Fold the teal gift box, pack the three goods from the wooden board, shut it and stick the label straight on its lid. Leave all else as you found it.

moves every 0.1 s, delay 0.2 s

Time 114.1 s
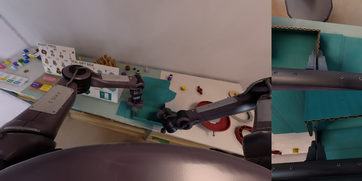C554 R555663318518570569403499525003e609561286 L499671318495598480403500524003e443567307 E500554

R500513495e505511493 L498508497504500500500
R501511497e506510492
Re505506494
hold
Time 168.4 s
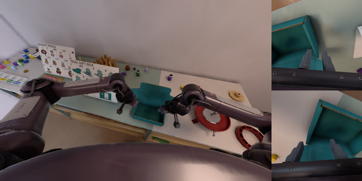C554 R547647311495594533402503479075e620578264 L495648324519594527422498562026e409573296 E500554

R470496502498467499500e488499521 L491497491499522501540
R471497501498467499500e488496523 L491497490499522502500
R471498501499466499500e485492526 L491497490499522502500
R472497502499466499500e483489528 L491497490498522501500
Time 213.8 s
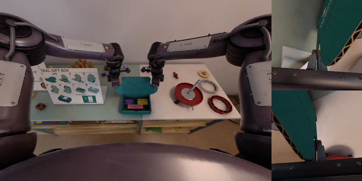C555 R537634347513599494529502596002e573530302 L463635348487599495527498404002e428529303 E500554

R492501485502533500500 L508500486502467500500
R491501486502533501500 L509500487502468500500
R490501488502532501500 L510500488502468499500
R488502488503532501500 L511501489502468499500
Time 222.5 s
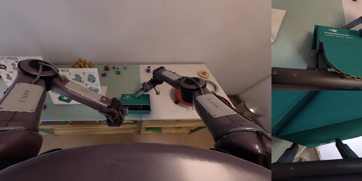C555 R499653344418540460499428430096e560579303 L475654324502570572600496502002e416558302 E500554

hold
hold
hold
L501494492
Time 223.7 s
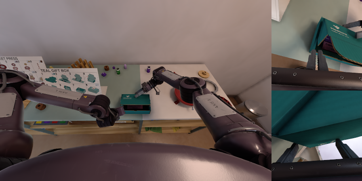C555 R499653344418540460499428431096e560579303 L472645312511583555594473523000e395558289 E500554

L509489489474478486500e497492498
L512490490473477489500e504493506
R501499498 L515490490472477492500
L516489490471477493500
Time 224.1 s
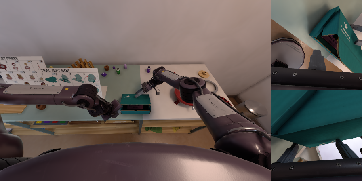C554 R499653344418540460499428430096e561579303 L474641307524593528571463561000e387553281 E500554

L517489490471477493500
L518488490471477494500
L519488492470479495500
L522489496468481497500
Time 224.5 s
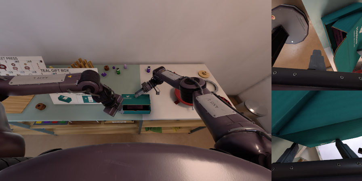C555 R499653344418540460499428430096e560579303 L481636303532595496540490591000e390552285 E500554

L526489500467485501500e531506527
R501499498500500501500 L528489503465489504500e543506531
L530489506464491505500e552508532
L527490505470492504500e547504526
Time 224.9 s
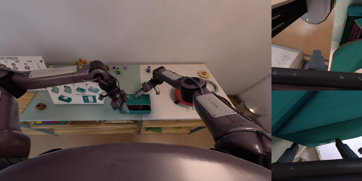C554 R499653344418540460499428430096e561579303 L492631302541581458511541590000e403556296 E500554

L515494502484496502500
L503497499
hold
hold
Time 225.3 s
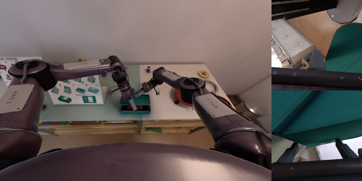C555 R499654343417539460500428431096e559580302 L500628303542564436501571571000e415557301 E500554

hold
hold
L500500500
L500500499
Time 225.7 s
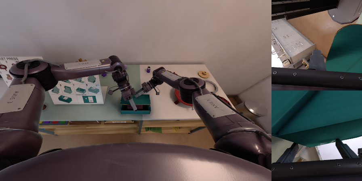C555 R499653344418540460499428431096e560580302 L500628303542564436501571571000e415558302 E500554

hold
L500500498
hold
L500500499
R498500496505499500500 L499503501500499500500
R495502495510498500500 L498508503500498500500
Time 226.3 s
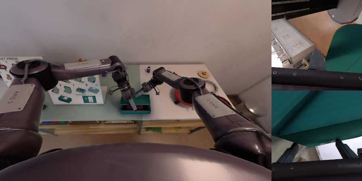C555 R499653344418539460499428431096e560580302 L500628304542564436501571571000e415558302 E500554

R496501495508499499500 L498514501
L499520497
R500499497501500500500 L500522496504500501500
L500523498509499501500
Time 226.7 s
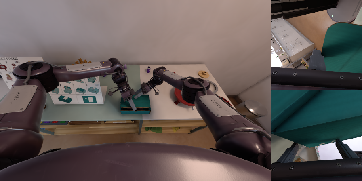C555 R498654343418544462500435424096e563580302 L500633304543564436500571571000e415559302 E500554

R499499496 L499523503514499500500
L499523508518499500500
L499520512521499501500
L499517516523499501500
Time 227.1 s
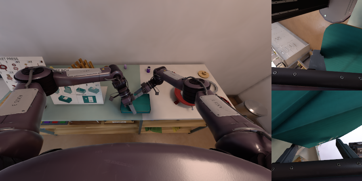C554 R498654344418544464500436423098e564580302 L500643303543572445501560580000e413563301 E500554

L500510515517498500500
L500503508508498500500
hold
hold
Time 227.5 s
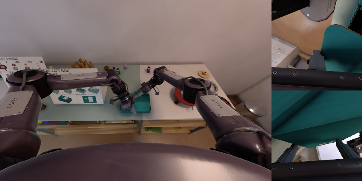C555 R498654344418544464500436423098e564580302 L500649306543583464500539592000e408564297 E500554

L500498505502499500500
L500500505505499500500
L500505507512499500500e496496499
L500509509519499500500
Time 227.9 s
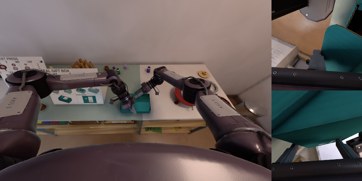C555 R498654344418544463500435424098e564580302 L500649306542584465500538592000e408564297 E500554

L500510512523499500500
L500509514524499500500
L500507516523499500500
L500505517520499500500
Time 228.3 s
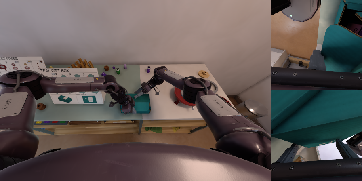C555 R498653344418544463500436424097e564580302 L500654309542590489500512599000e404563296 E500554

L501502517518499500500
L500500515515499500500
L501497510509499499500
hold
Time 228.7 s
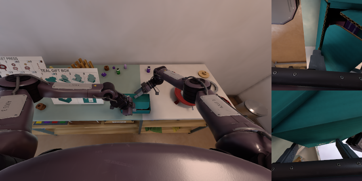C555 R498653344418543463500435424097e564580302 L499657315542590514500485599000e402565293 E500554

hold
R499505493504499499500
R499505492508499499500 L501496502
R501507492510499499500
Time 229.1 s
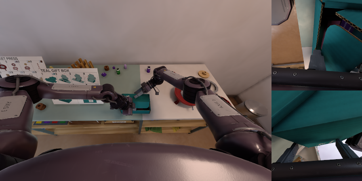C555 R498653344418543463500435424097e564579302 L499657316542589518499480598000e401566293 E500554

R501506493510499499500
R500506493510500499500 L501496501
R500505494510500500500 L500497499501500500500
R501507496511500500500 L501498499
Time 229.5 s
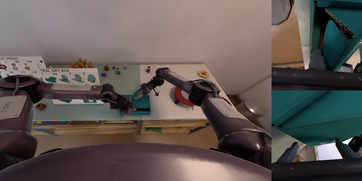C554 R498654342418547468501445417096e572582300 L499657317542589518499480598000e401566293 E500554

R501509497512500499500 L501497498
R500510496512500499500 L501495495e499496501
R500511495512499499500 L500493492
R501512496511499499500 L497490489
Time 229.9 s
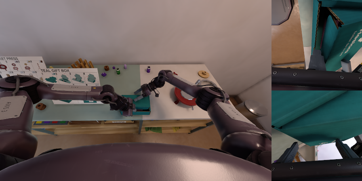C554 R498655342417551476501457410096e581586295 L499657315542589518499480598000e401566293 E500554

R500510498511500499500 L492487486
R499507498510500499500 L484485483
R500505498508500499500 L477483482
R500505498506500500500 L469481483
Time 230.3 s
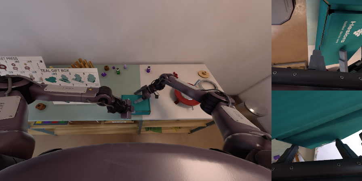C555 R498659341418555483501471404096e586589291 L497652309542589519499479598000e398564291 E500554

R500505499505500500500 L466482487
L479489492
L494496498e495494496
L501500501500500500500
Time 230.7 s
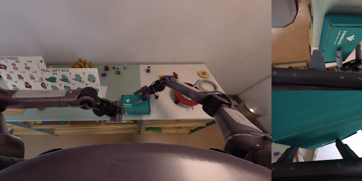C554 R498660342418556487501479402097e589590290 L484645303542589519499479598000e385559280 E500554

hold
R501503498 L497500501502500500524
R500498495499500499500 L483499509513500500500
R500494492497500499500 L469497517525499501500
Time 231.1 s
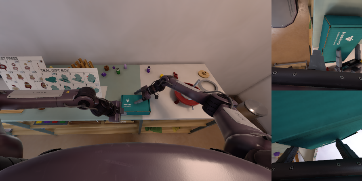C554 R498660341418555487501478402097e589590289 L483644303542588520499479598000e384558278 E500554

R499485491498500497460 L462496520530498501500
R500478491500499492460 L462495520529498501500
R502475491502497490460 L463495520528498501500
R508479485504498489500 L463495522529498502500e494506467
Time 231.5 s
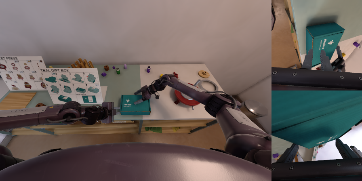C554 R498654338422560484500475403096e592587289 L468643312540574554498442581024e372559253 E500554

R515485475507499488460 L460494524531498502500
R521489468510499487460 L456493523534498502500
R525490462512499486460 L453491523537498502500
R526489459513499485460 L457491520534498502500
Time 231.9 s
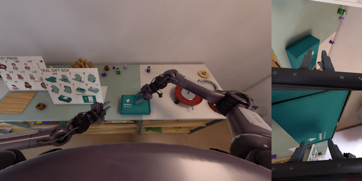C554 R502648330433573489499483401051e599583287 L452642321537549579498415553024e370561243 E500554

R527489458513499485471 L477494510521499501500
R527489458513499485500 L495497503
R528488457513499484500
R525489462512499486500
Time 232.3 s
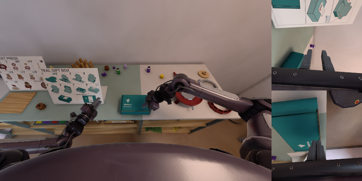C554 R516642311454589507498507400000e615576275 L438639328534516592500402517024e373568247 E500554

R513493480507499493500
R504498494
L501500500
hold
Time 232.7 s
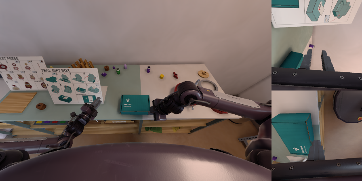C554 R522639302465592517500519402000e617574272 L438639328534516593500401517024e372569248 E500554

hold
hold
R500500499 L501499497
hold
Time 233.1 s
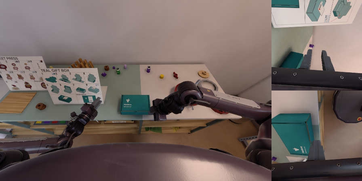C554 R522640301465592517500518402000e618574271 L438639328534516593499402517024e372569247 E500554

L501499499
R500500499 L501499499
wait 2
B500501500
B500504500
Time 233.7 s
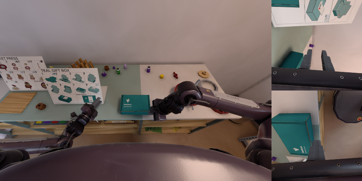C554 R522640301465592517500518402000e617574272 L438638327534516593499402517024e372569247 E500554

B500508500
R499499499500500499500 B500512500
B500515500
B501519500
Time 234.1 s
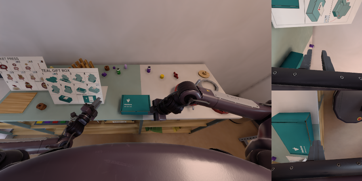C554 R521640301465592516500518402000e617574272 L438638327534516593500402517024e372569247 E500554

B501522500
B500525500
B500529501
B501532501
